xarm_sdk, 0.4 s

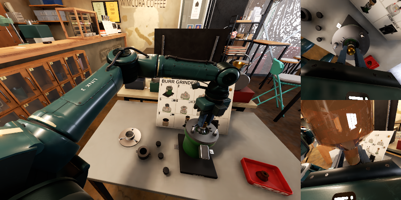R 478 -301 312, 17 98 1, 98 -17 0, 42. L 485 -4 199, 0 0 -100, 70 -71 0, 24. Base. Head 29 35. Camera 107 42 527, 72 39 -57, 48 -88 0
right.set_servo_cartesian([478.3, -300.5, 312.5, 30.0, -89.6, -130.1])
right.set_gripper_position(322)
left.set_servo_cartesian([485.0, -3.8, 198.9, 179.9, 0.1, 44.6])
left.set_gripper_position(184)
base.move(0.0, 0.0, 0.0)
head.move(28.7, 34.7)

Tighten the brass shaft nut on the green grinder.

right.set_servo_cartesian([478.0, -300.6, 313.2, 29.5, -89.5, -129.6])
right.set_gripper_position(246)
left.set_servo_cartesian([485.5, -4.7, 199.8, 179.9, 0.1, -5.5])
left.set_gripper_position(116)
head.move(28.6, 34.7)
